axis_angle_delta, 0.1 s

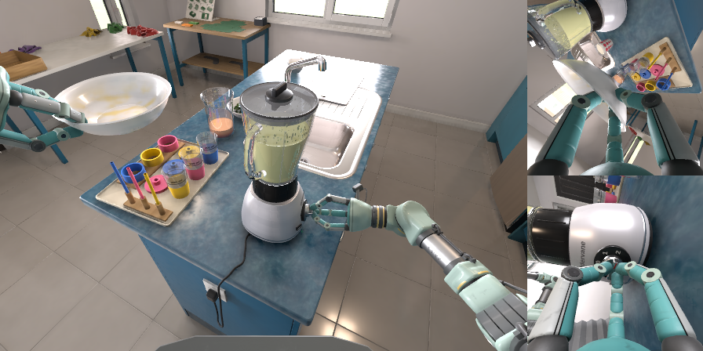R 564 -145 75, 26 94 -20, -35 -10 -93, 3, tips 0 -13 145, 8 4 145, -3 6 143. L 455 298 429, 59 -41 -69, -56 40 -72, 0, tips 0 7 146, 4 -6 145, -6 -5 146. Base. Head 0 43. Camera 111 0 644, 73 0 -69, 0 -100 0

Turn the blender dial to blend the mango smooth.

right position: -0.2 0.1 0.2; rotation: 0.38 -0.61 0.69 0.4; gripper: 0.9; thumb: 0.0 2.0 -1.3; index: -2.0 -1.0 -1.4; middle: 0.9 -2.2 -1.3
left position: -0.1 0.0 0.1; rotation: -0.56 -0.83 0.00 0.5; gripper: 5.1; thumb: -0.3 -3.8 -3.4; index: -2.8 2.7 -3.2; middle: 3.5 3.0 -4.7
base: 0.0 0.0 0.0
